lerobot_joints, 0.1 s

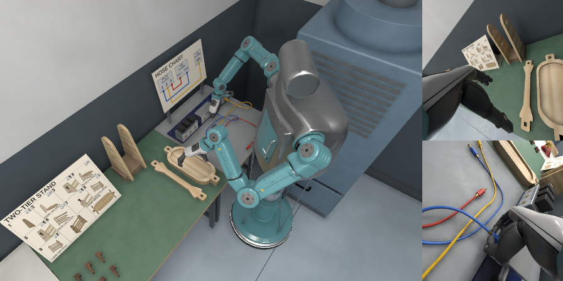R joints 51 82 -98 97 87 -25 -37, 288 -458 31, -16 -27 -95, 65 70 -31, 1, tips 19 35 106, 18 58 107, 6 45 63. L joints 45 8 -41 113 11 -112 45, 468 62 286, 0 0 -100, -100 0 0, 96, tips 15 12 123, 21 -106 124, 4 -106 125. Torso joints 458. Base. Camera 475 750 1315, -8 -61 -79, -99 13 0
{"right_j1.pos": 50.6, "right_j2.pos": 81.9, "right_j3.pos": -97.6, "right_j4.pos": 97.2, "right_j5.pos": 86.6, "right_j6.pos": -24.8, "right_j7.pos": -36.7, "right_grip.pos": 1, "right_thumb_x.pos": 18.6, "right_thumb_y.pos": 35.3, "right_thumb_z.pos": 105.7, "right_index_x.pos": 18.4, "right_index_y.pos": 58.0, "right_index_z.pos": 107.0, "right_middle_x.pos": 6.5, "right_middle_y.pos": 45.0, "right_middle_z.pos": 62.9, "left_j1.pos": 45.2, "left_j2.pos": 8.0, "left_j3.pos": -41.4, "left_j4.pos": 112.6, "left_j5.pos": 10.7, "left_j6.pos": -111.6, "left_j7.pos": 45.0, "left_grip.pos": 100, "left_thumb_x.pos": 15.2, "left_thumb_y.pos": 12.0, "left_thumb_z.pos": 123.1, "left_index_x.pos": 21.2, "left_index_y.pos": -105.6, "left_index_z.pos": 124.2, "left_middle_x.pos": 4.1, "left_middle_y.pos": -106.2, "left_middle_z.pos": 125.3, "t1.pos": 458.1, "forward.pos": 0.0, "left.pos": 0.0, "turn_left.pos": 0.0}

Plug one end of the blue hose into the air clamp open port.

{"right_j1.pos": 50.7, "right_j2.pos": 81.8, "right_j3.pos": -97.4, "right_j4.pos": 96.7, "right_j5.pos": 87.4, "right_j6.pos": -25.0, "right_j7.pos": -37.4, "right_grip.pos": 0, "right_thumb_x.pos": 20.3, "right_thumb_y.pos": 54.9, "right_thumb_z.pos": 92.8, "right_index_x.pos": 22.8, "right_index_y.pos": 39.0, "right_index_z.pos": 94.6, "right_middle_x.pos": 6.5, "right_middle_y.pos": 45.0, "right_middle_z.pos": 62.8, "left_j1.pos": 45.2, "left_j2.pos": 7.9, "left_j3.pos": -41.4, "left_j4.pos": 112.5, "left_j5.pos": 10.7, "left_j6.pos": -111.5, "left_j7.pos": 45.0, "left_grip.pos": 100, "left_thumb_x.pos": 15.2, "left_thumb_y.pos": 12.0, "left_thumb_z.pos": 123.1, "left_index_x.pos": 21.2, "left_index_y.pos": -105.6, "left_index_z.pos": 124.2, "left_middle_x.pos": 4.1, "left_middle_y.pos": -106.2, "left_middle_z.pos": 125.3, "t1.pos": 458.2, "forward.pos": 0.1, "left.pos": -0.1, "turn_left.pos": 0.0}
